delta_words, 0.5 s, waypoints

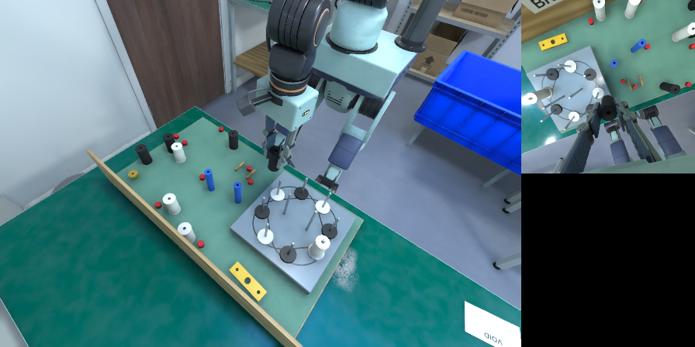R 59 413 362, 0 100 0, -70 0 71, 30. Base. Camera 589, 5 80 60, 100 -6 0

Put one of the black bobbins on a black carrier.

R right 140 up 11 near 123 ccw 13 close 30 B500500500
